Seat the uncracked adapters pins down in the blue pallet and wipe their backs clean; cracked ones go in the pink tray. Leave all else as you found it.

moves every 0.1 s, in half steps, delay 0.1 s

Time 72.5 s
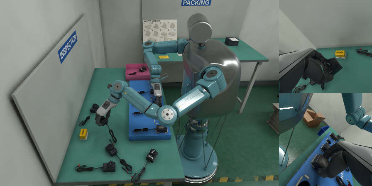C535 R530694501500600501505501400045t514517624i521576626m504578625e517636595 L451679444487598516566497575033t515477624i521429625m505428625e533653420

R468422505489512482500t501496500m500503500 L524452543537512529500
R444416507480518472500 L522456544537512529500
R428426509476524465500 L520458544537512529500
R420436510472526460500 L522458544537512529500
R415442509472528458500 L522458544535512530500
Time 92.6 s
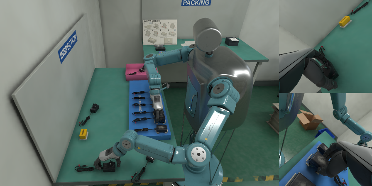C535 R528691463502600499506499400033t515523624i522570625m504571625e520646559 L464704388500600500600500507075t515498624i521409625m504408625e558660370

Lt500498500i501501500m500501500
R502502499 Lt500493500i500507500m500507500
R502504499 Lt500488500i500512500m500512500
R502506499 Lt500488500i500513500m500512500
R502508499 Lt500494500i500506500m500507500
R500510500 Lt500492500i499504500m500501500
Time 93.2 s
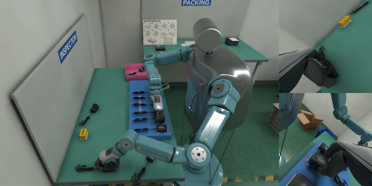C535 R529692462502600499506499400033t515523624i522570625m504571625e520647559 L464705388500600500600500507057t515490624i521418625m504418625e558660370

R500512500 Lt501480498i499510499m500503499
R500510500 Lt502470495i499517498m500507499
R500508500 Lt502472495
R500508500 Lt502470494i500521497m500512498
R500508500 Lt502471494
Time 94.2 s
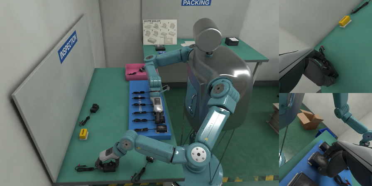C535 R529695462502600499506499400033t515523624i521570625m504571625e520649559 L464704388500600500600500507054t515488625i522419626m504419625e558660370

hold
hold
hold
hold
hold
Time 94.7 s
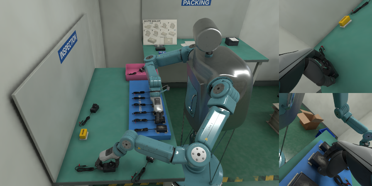C535 R529695462502600499506499400033t515523624i520571625m504571625e521649559 L464704388500600500600500507054t515488625i522419626m504419625e558660370

hold
hold
R499500502t502521494i500486496m501492497 L500476500
Rt500507499i500495499m500497499 L500450500
R500498500t500499500i500501500m500501500 L499426504504498499500
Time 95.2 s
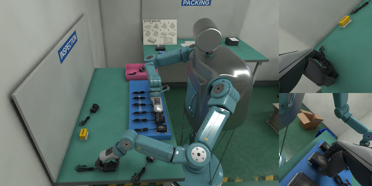C535 R529695463502600499506499400033t515523624i520571625m504571625e521649559 L464703388500600500600500507054t515488625i522419626m504419625e558659370

Rt500499500 L499412511510496497500
R500498500t500499500i500502500m500502500 L500406521519494495500
R500494500t500499500i500502500m500503500 L501410533529490492500
R500474500t500495500i500506500m500506500 L501420543537486490500
R496450501498500499500t500490500i500510500m500509500 L501430549542484486500
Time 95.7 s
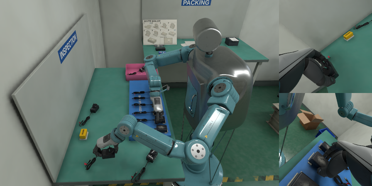C535 R529695463502600499506499400038t515520624i520573625m504573625e520648559 L464681393503599514599495512054t515488625i522419626m504419625e553653369

R482428503490504494500t500492500i501508500 L500436552546482485500
R464416506478508489500 L500440552546482487500
R442416508466514482500 L502440551544482488500
R428426509459516478500 L502442551544482488500
R422432511454518477500 L500442552544482488500
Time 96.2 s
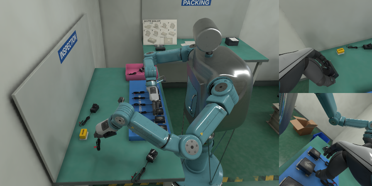C535 R522676463509598484500484401056t515511624i521582625m504582625e521644565 L464663408509584553595477522054t515488625i522419626m504419625e547650373

R422434509454518477500 L502444553546482487500
R424434509454520477500 L502442553546484487500e489502513
R424434509454520477500 L504444553544484488500
R424436509454518477500 L502444553544482488500
R425438508452518478500 L503446555546482485500
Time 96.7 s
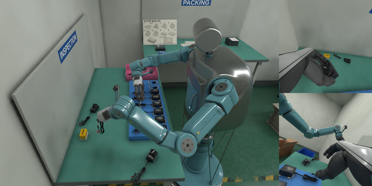C535 R502657464522579443477448418056t515511624i521582625m504582625e526652572 L465646423506555584587457522054t515488625i522419626m504419625e543651377

R425436508452520478500 L503444555546482487500
R427436508454520477500e507532471 L505444555544482488500
R427438506454518477500e502528462 L505446555544484488500
R426438504455518479500 L504450553542484488500
R428438503455518479500 L504458545535486490500
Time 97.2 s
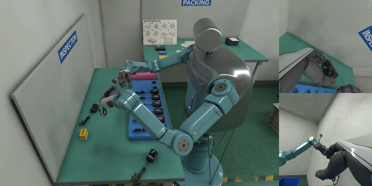C535 R480637465522539411450426455056t515511624i521582625m504582625e528662562 L465628440493512599577438513054t515488625i522419626m504419625e541657385

R433438498455518479500 L503468534527490493500
R446450471462516481500 L501482518515494496500
R464466444473512485500 L499494504
R484482436485508492500
R499492444 L502500499
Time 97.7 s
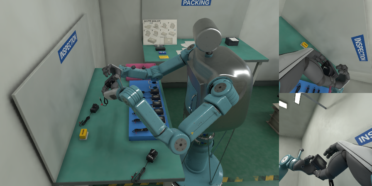C535 R465622457514504401434426488056t515511624i521582625m504582625e528666544 L465622446487496599573432507054t515488625i522419626m504419625e540660388

R504500468
R503500489500500500500
hold
hold
Rt500507500i500494500m500494500
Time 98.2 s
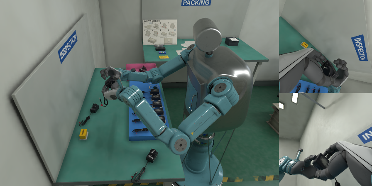C535 R465622451513503401433426489056t515511624i521582625m504582625e528666541 L465622446487496599573432507054t515488625i522419626m504419625e540660388

Rt500513500i500489500m500489500
Rt500513500i500488500m500488500
Rt500511500i500488500m500488500
Rt500501500i500499500m500500499
Rt501512497i500494498m500498498
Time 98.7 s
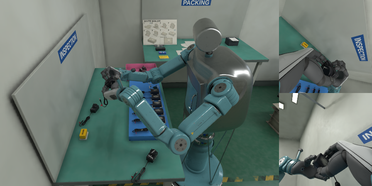C535 R465622452513503401433426489035t515521625i521571626m504571626e528666541 L466622446487496599573432507054t515488625i522419626m504419625e540660388

Rt502523493i499488496m500495497
Rt503527491i499484495m500492497
Rt502525492
Rt502527492i500481495m501489497
hold
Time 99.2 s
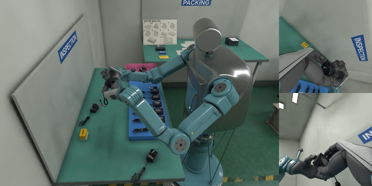C535 R466622451513503401433426489033t515523624i521571625m504572625e528666541 L465622446487496599573432507054t515488625i522419626m504419625e540660388

hold
hold
B500498500
B500491500
R501500502 B500481500
B500472500
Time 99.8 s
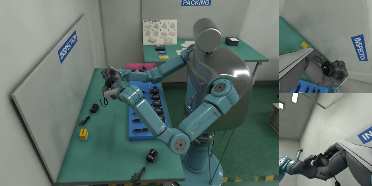C535 R465622453513504401433426489033t515523624i522571625m504571625e527666545 L465622448487496599574433507054t515488625i522419626m504419625e540660392

B500463500
B500455500
B500448500
Lt504470494i499520497 B500442500
B500438500
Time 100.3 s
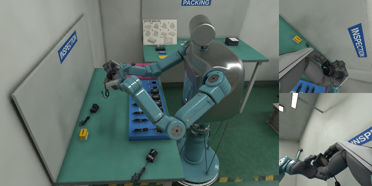C535 R464622478513503401433426489033t515523624i522571625m504571625e526666571 L464622472487496599574433507054t515488625i522419626m504419625e539660418

B500435499
B500434499
B500434500
B500434500
B500437500
